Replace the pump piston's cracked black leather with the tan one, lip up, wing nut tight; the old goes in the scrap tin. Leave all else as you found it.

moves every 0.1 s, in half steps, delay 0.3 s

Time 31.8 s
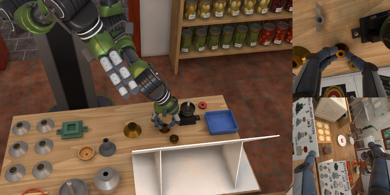C548 R491621362555557439499427431126t500425646i512574647m488574647e409620439 L518735422500600500598500478018t500519646i512483647m488484647e466677506

hold
hold
L496488501t500507500i500493500m500492500
L496474501t500516500i500484500m500484500
L496452501t500520500i500481500m500481500
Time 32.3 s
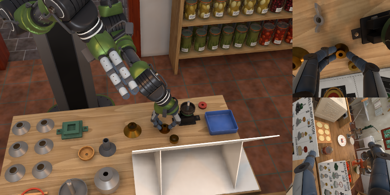C548 R491621362555557439499427431126t500425646i512574647m488574647e409620439 L518736422500600500598500478024t500521646i512480647m488480647e466677506

L499432504
L511414507m500492499
L525404515
L550400529
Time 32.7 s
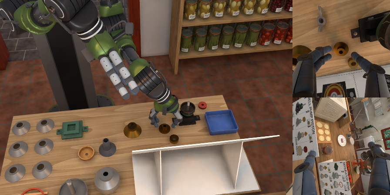C548 R491621362555557439499427431126t500425646i512574647m488574647e409620439 L518730422500600500598500478058t500539646i512463647m488463647e466677506

L571406542m500499500
L588428551
L591454552
L578478546
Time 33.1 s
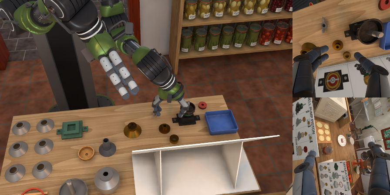C548 R491621362555557439499427431126t500425646i512574647m488574647e409620439 L525714426500600500598500478064t500542646i512460647m488460647e469677505

L556494534
L531518520
L511540509
L501556504
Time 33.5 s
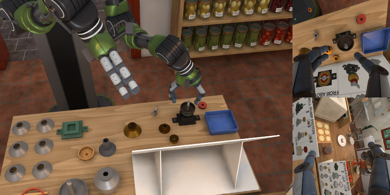C548 R492621362555557439499427432126t500425646i512574647m488574647e409620439 L538709433500600500598500478065t500542646i512460647m488460647e474676506

L499562502t500496500i500504500m500504500
L499552502t500495500i500505500m500505500
L497538503t500495500m500505500
L496520501t500495500i500505500m500505500
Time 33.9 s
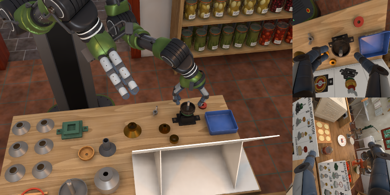C548 R491621362555557439499427431126t500425646i512574647m488574647e409620439 L540716434500600500598500478064t500541646i512460647m488460647e474677508

Lt500495500i500505500m500505500
Lt500499500i500505500m500501500
Lt500498500i500502500m500502500
Lt500494499i500504499m500504499
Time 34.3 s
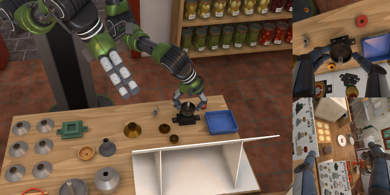C548 R491621362555557439499427432126t500425646i512574647m488574647e409620439 L540722434500600500598500478054t500536646i512465647m488465647e473677508

Lt500490498i500506499m500507499
hold
Lt500490498i500507499m500508499
L498492501
L496482501
L498462501
L496440501
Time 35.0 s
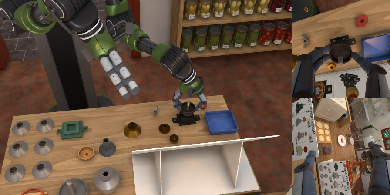C548 R491621362555557439499427432126t500425646i512574647m488574647e409620439 L540722434500600500598500478052t500535645i512466647m488465647e473677508

L498422501
L499414502
L506424500
L523448499500504500500
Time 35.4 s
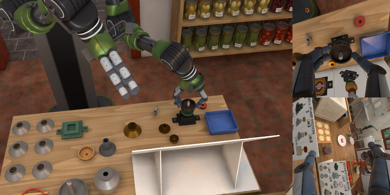C548 R491621362555557439499427432126t500425646i512574647m488574647e409620439 L540714434500600500598500478052t500535645i512466647m488465647e474676507

L547472497500508500500
L577488492500514500500
L601500489500518500500
L617516486500522500500
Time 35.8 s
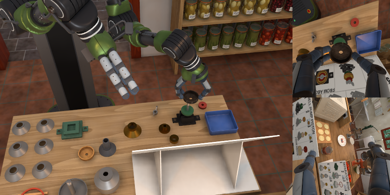C548 R491621362555557439499427431126t500425646i512574647m488574647e409620439 L543704434500600500597500477052t500535645i512466647m488465647e477675504

L617540486500522500500
L607566489499520498500
L585582491499516498500
L555584496
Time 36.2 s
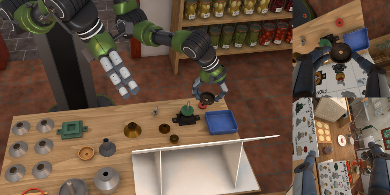C548 R491621362555557439499427432126t500425646i512574647m488574647e409620439 L562706431499600501594501466052t500535645i512466647m488465647e488669499

L529570498498506499500
L511550501
L500530500
hold
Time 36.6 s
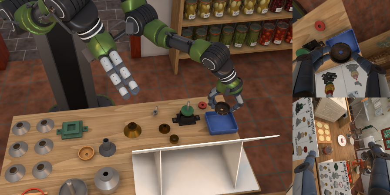C548 R491621362555557439499427432126t500425646i512574647m488574647e409620439 L573720430499600501591501459052t500535645i512466647m488465647e495664497

L496504501499500498500
hold
hold
L496510493
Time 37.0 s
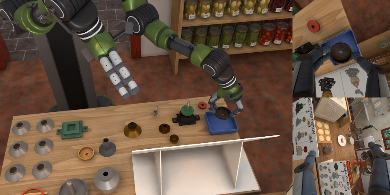C548 R491621362555557439499427431126t500425646i512574647m488574647e409620439 L574724430499600500591500459052t500535645i512466647m488465647e495664497

L494524487499500498500
L492540486
L494550493t500493499i500506499m500506499
L496546499t500498500i500502500m500502500
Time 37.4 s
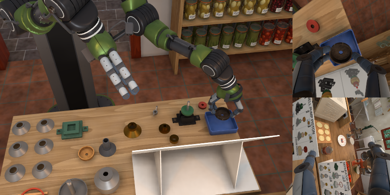C548 R491621362555557439499427432126t500425646i512574647m488574647e409620439 L574726428500600500591500459052t500535645i512466647m488465647e495663496

L498534501t500501500i500499500m500499500
L499518502t500502500i500498500m500498500
Lt500502500i500497500m500497500
Lt500502500
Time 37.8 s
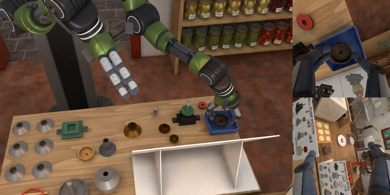C548 R491621362555557439499427431126t500425646i512574647m488574647e409620439 L573734427500600500591500459053t500536645i512466647m488465647e496662495

hold
hold
hold
L496486501
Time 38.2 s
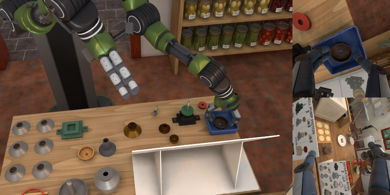C548 R491621362555557439499427431126t500425646i512574647m488574647e409620439 L574735427501600500591499459058t500538645i512463647m488462647e496662495

L496472501t500503500i500496500m500497500
L496448501
L496426501t500503500
L494406500
L485398498
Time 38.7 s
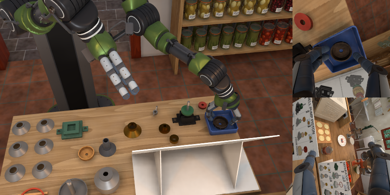C548 R491621362555557439499427431126t500425646i512574647m488574647e409620439 L573732427501600500591499459062t500540645i512461647m488461647e495663495

L462400492500502500500
L437412485
L408438477501504502500
L387464471
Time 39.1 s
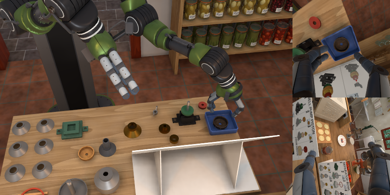C548 R491621362555557439499427431126t500425646i512574647m488574647e409620439 L572716427501600499591499458064t500541645i512459647m488460647e493664496

L374486469502504501500
L369494466
L369498466500504500500
L369498466500504500500
